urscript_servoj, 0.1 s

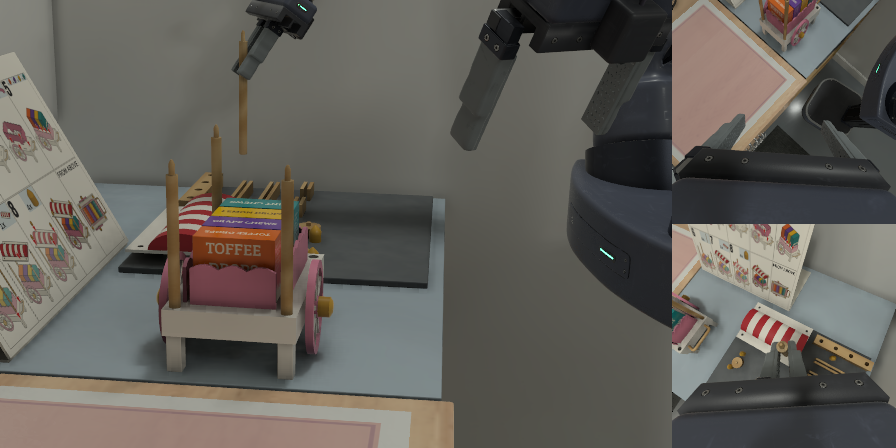R joints 35 25 14 89 4 35 -55, 568 -379 243, 53 22 -82, 39 -92 0, 11. L joints 37 2 -3 97 12 74 -107, 356 403 315, 22 -41 -89, -88 -47 0, 110. Torso joints 565. Base. Camera 546 1111 444, -7 -96 -28, -100 7 2
servoj([0.6054, 0.4367, 0.2496, 1.5585, 0.0710, 0.6109, -0.9600]) # right
rq_move(230) # right
servoj([0.6482, 0.0422, -0.0565, 1.6955, 0.2170, 1.2927, -1.8721]) # left
rq_move(0) # left
set_torso([0.565])
set_base([0.000, 0.000, 0.0000])

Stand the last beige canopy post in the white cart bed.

servoj([0.5753, 0.4086, 0.3051, 1.6282, 0.0646, 0.6461, -1.0229]) # right
rq_move(255) # right
